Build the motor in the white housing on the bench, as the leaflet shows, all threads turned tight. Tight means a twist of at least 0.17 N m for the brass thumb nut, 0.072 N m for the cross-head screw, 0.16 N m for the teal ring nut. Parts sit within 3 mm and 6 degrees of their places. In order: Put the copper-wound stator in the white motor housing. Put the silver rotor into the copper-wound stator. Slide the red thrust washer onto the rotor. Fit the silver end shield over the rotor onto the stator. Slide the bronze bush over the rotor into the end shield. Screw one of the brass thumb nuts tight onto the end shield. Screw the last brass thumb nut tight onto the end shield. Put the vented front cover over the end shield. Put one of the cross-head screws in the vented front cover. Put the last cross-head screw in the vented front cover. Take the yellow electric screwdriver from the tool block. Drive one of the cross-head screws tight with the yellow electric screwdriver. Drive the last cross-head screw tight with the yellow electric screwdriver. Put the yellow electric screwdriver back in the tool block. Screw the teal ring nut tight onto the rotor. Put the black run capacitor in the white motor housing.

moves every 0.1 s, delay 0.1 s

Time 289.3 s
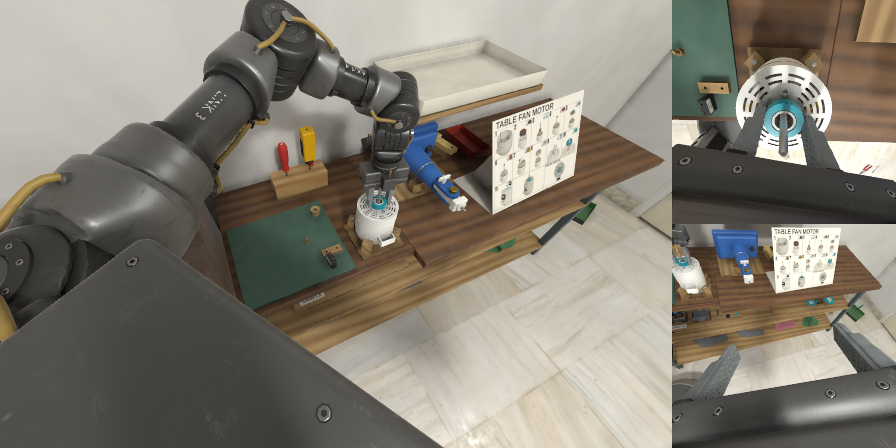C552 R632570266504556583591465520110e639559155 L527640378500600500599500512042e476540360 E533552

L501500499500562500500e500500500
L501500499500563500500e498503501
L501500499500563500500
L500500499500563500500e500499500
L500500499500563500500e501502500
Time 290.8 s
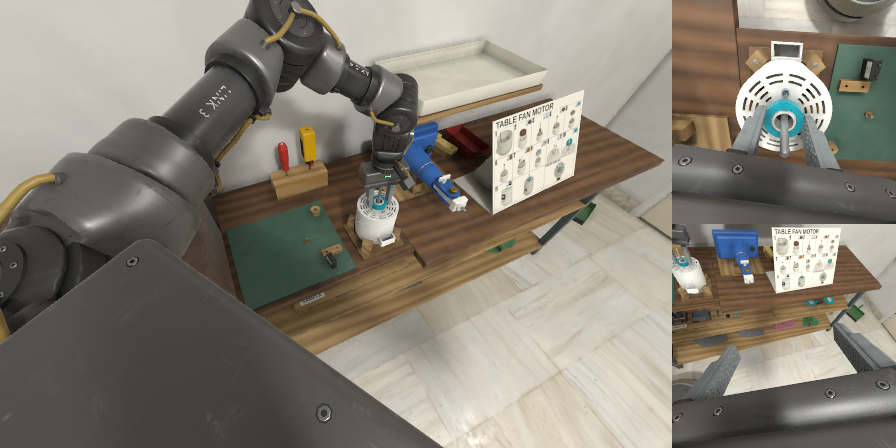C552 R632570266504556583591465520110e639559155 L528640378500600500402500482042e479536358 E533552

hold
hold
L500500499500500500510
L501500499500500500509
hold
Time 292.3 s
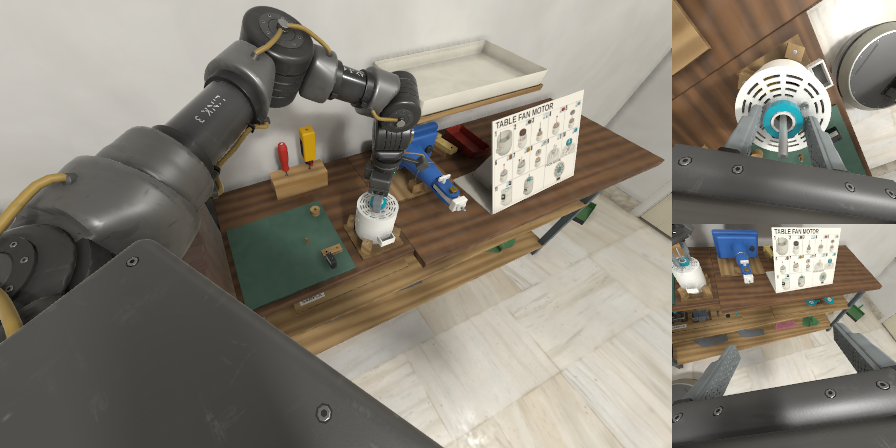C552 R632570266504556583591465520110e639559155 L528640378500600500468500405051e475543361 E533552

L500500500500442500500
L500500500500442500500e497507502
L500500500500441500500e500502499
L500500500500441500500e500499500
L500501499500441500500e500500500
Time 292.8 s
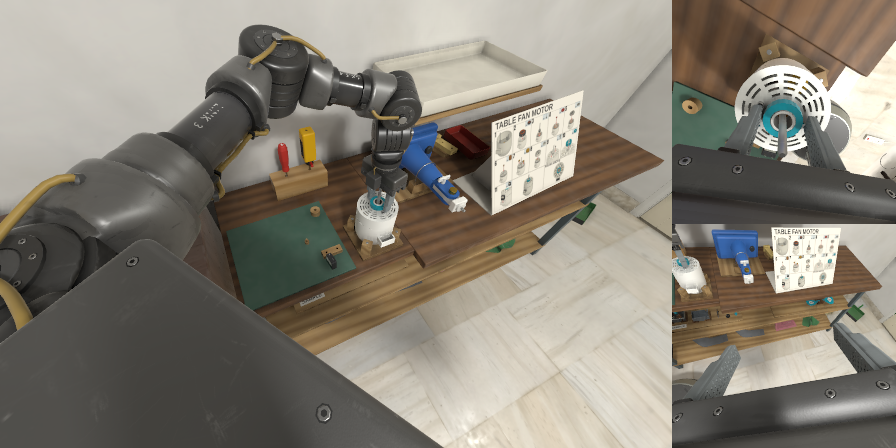C552 R632571266504556583591465520110e639560155 L528641378500600500569500428051e474548361 E533552

Re499495497 L500500500500453500500
L500499500500474500500
hold
L499499500500499500500
L499500500500500501460
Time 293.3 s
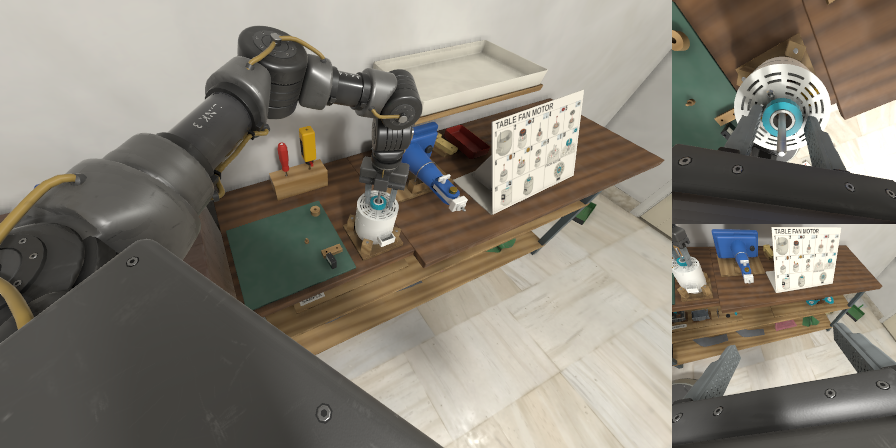C552 R632570266504556583591465520110e639558155 L528640378501600500596500473051e473549361 E533552

L499500500500500501460
L500500500500500500460
L500500500500500500460
L501500500500500500490
L501500500500500499490
L501500500500512499490
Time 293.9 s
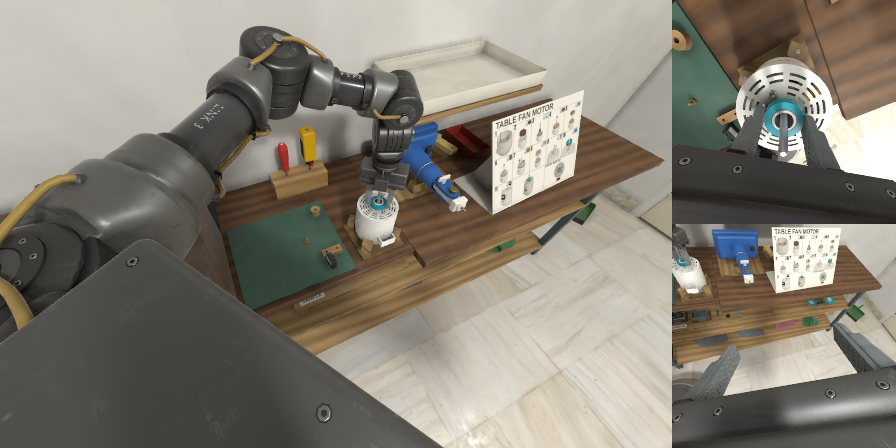C552 R632570266504556583591465520110e639558155 L527640378499600500596501473043e474549361 E533552

L501500500500532500500
L501500500500550500500
L501500500500557500500
L501500500500558500500
L501500499499558500500
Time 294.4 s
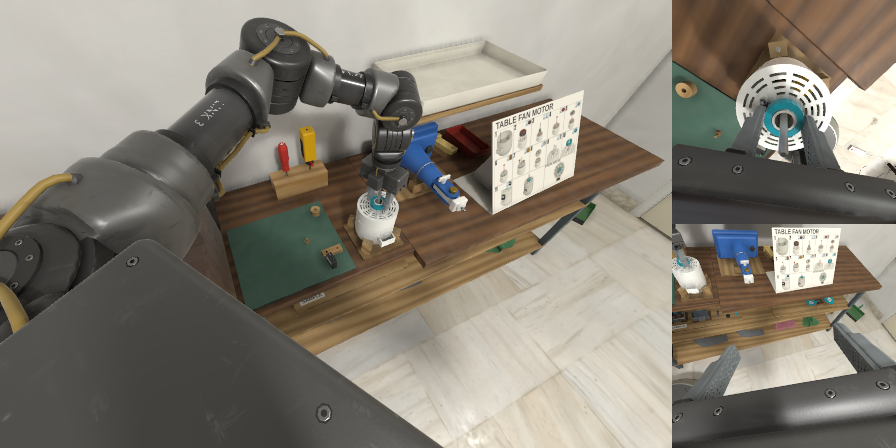C552 R632570266504556583591465520110e639558155 L527640378500600500568500427043e475546361 E533552

L501500499499558500500e505486497
L501500499500558500500
L501500499499558500500e503492498
L501500499499559500500e500500500
L501500499499559500500
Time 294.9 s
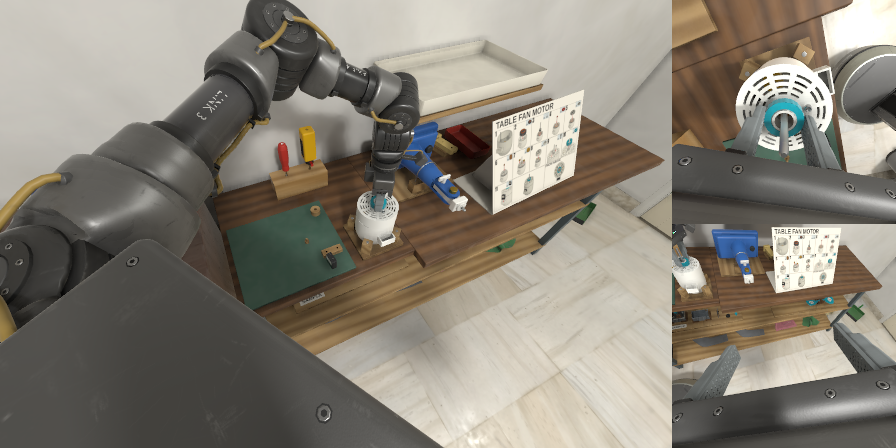C552 R632570266504556583591465520110e639558155 L527640378500600500478500402043e477540360 E533552

L501500499499558500500e500500500
L501500499500559500500
L500500500500559500500
L500500500500549500500
L500500501500527500500
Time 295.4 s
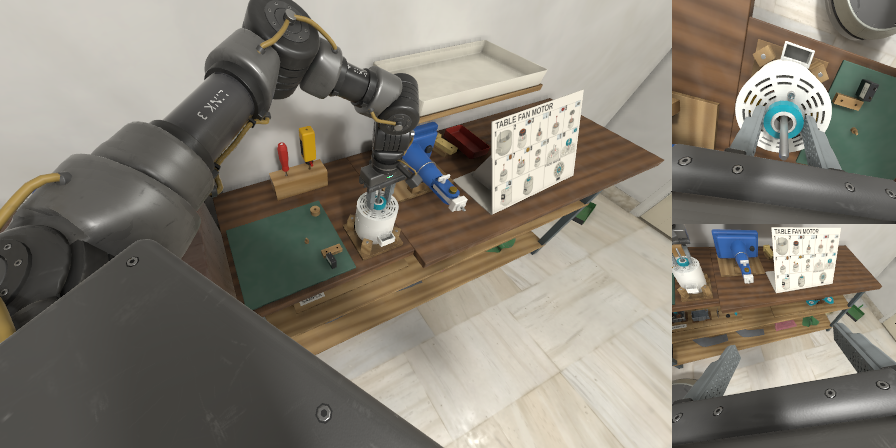C552 R632570266504556583591465520110e639558155 L528640378500600500407500462043e478539360 E533552

hold
hold
hold
L500500500500502500510
L500500500500502500509
hold
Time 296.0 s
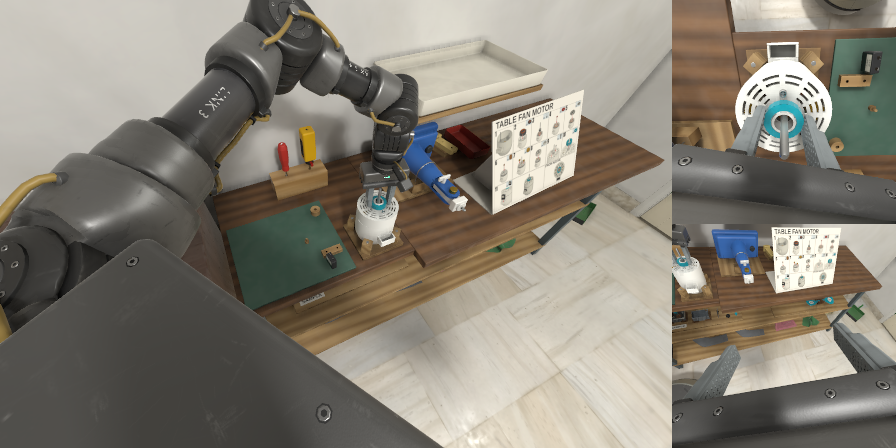C552 R632570266504556583591465520110e639558155 L527640378500600500401500483042e478537359 E533552

hold
L500493500
L499480500
L497465498500495499500
L491454493501486497500
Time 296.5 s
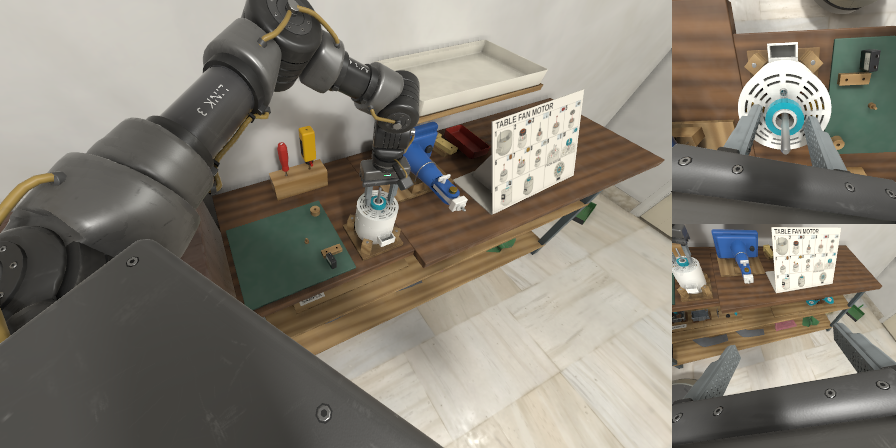C552 R632570266504556583591465520110e639558155 L528637378500600500401500485051e478535359 E533552

L485455488502474494500
L479468483503465492500
L475485481501459490500
L475497480500458488500
L476504481499457488496
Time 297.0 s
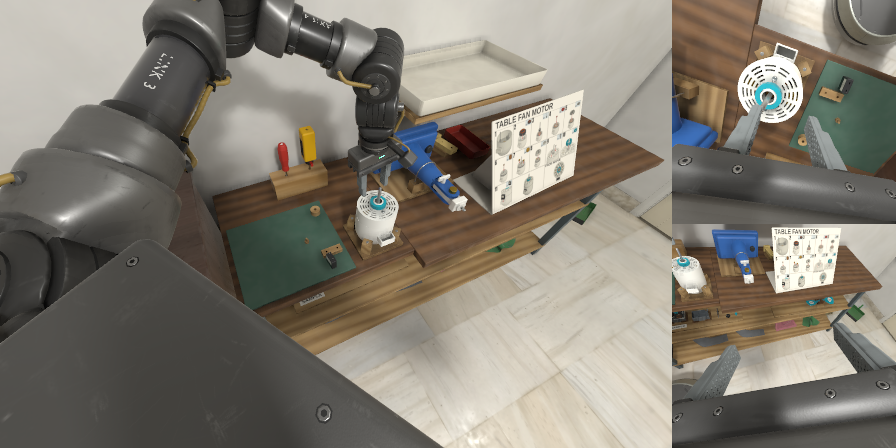C552 R632570266504556583591465520110e639558155 L520620372509599506417511445051e459525361 E533552

L476508480498457487500
L476510480496457486500
L475511479495458485500e459515500
L475515480494459485500
L475520480493459484500
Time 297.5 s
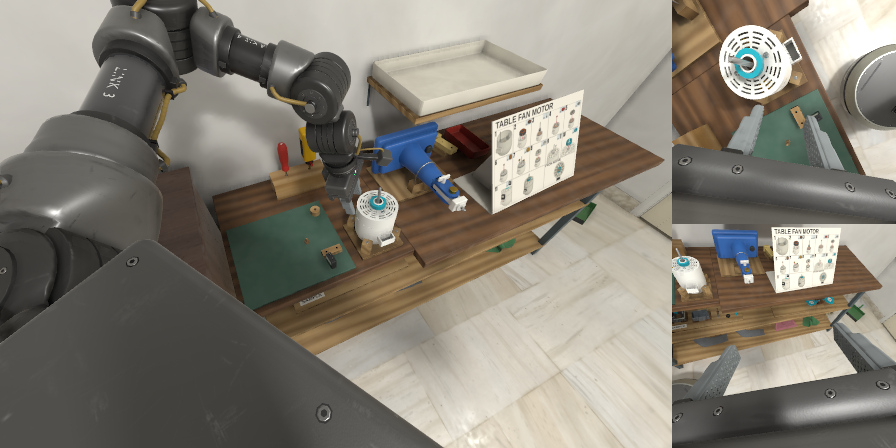C552 R632570266504556583591465520110e639558155 L508624362525596514478520404047e436533363 E533552

L476531480491461484500
L478541482491465485500
L482550486492472488500
L488555490495480491500e481547496
L493551495497489495500
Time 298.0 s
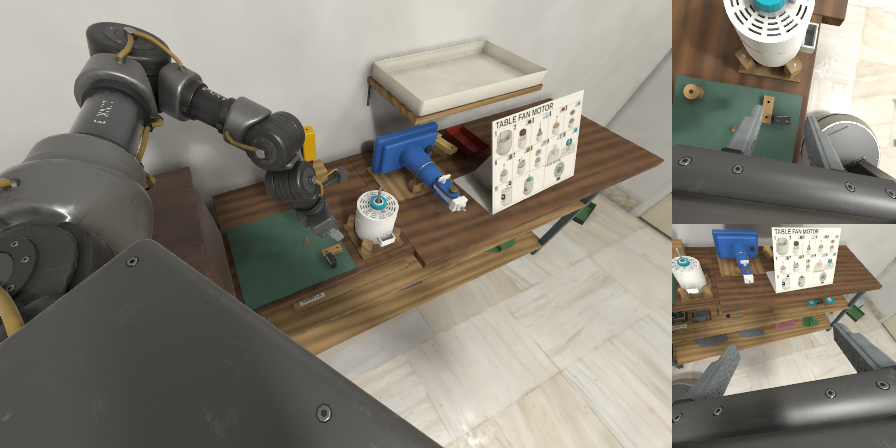C552 R632570266504556583591465520110e639558155 L498640354537590521540505409047e420550362 E533552

L497540497499495497500
L499526499
hold
L500503500
hold
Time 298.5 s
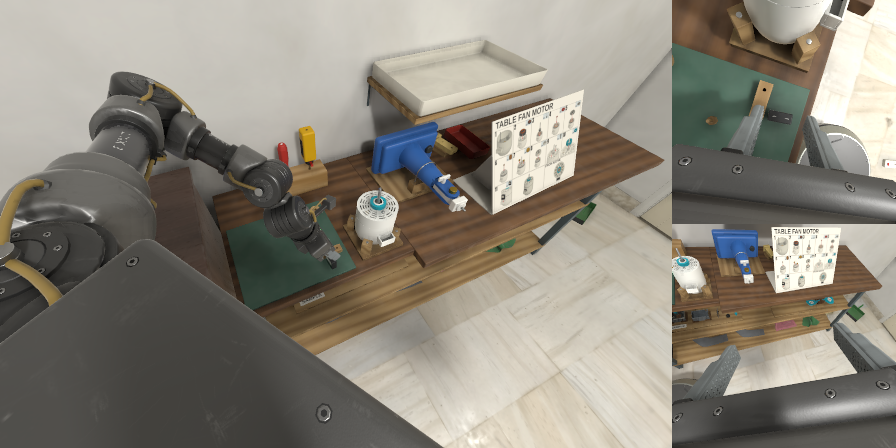C552 R632570266504556583591465520110e639558155 L495657352539589523550500413047e417564360 E533552

hold
L500510501
L500519501
L500524501
L501521501
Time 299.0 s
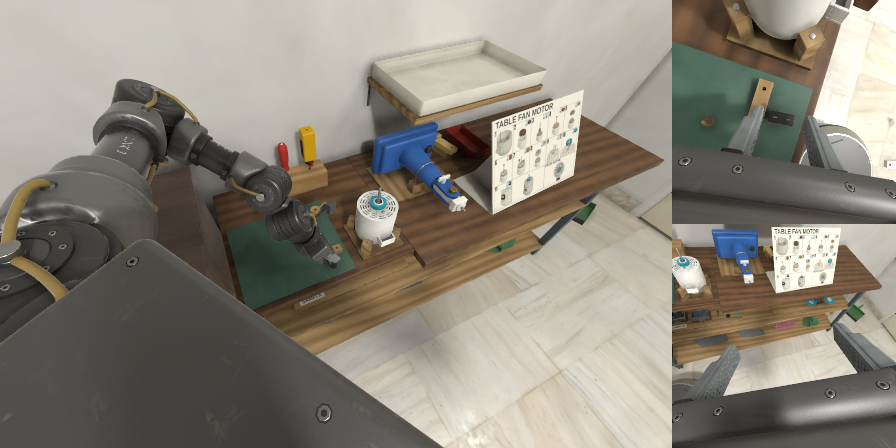C552 R632570266504556583591465520110e639558155 L495662352539589523550500413047e417566360 E533552

L500520500
L500517499
L500510500
L500504500
hold
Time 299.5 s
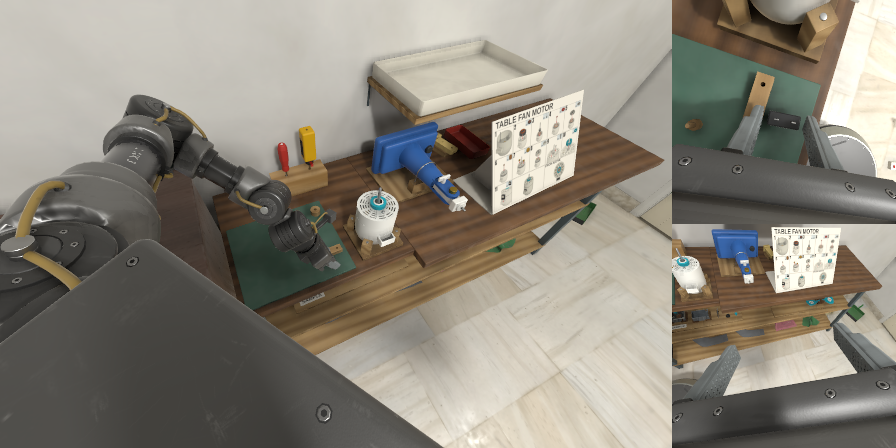C552 R632570266504556583591465520110e639558155 L496670352539589523550500413047e418572359 E533552

L500500500500500500460
L500500500500500500460
L500500500500500500460
L500500500500500500460
hold
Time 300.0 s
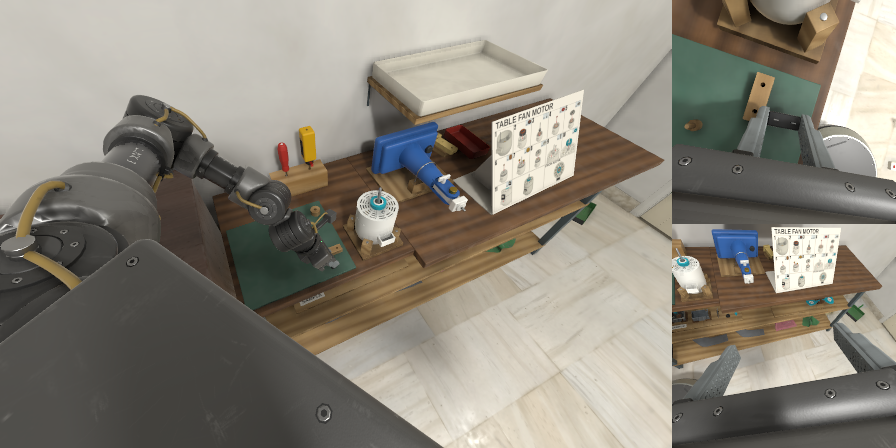C552 R632570266504556583591465520110e639558155 L496670352539589523550500413035e418573359 E533552

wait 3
L501487500500498500500e504490503
L504475501500496500500e507482506
L511470501500490500500
L516476501499485501500
L520483502500481501500
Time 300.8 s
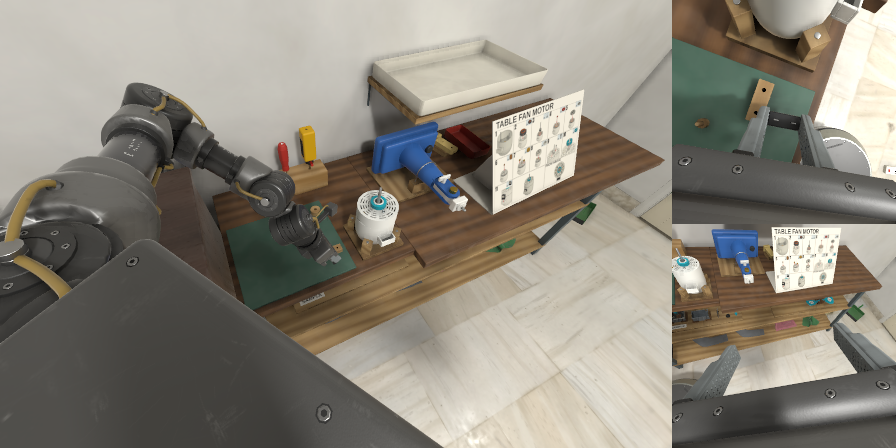C552 R632570266504556583591465520110e639558155 L497662353538589525555500416035e420567360 E533552

L521488503500480501500
L520491503500480500500
L520491503500480500500
L519491503500480500500
L520491502500480500500
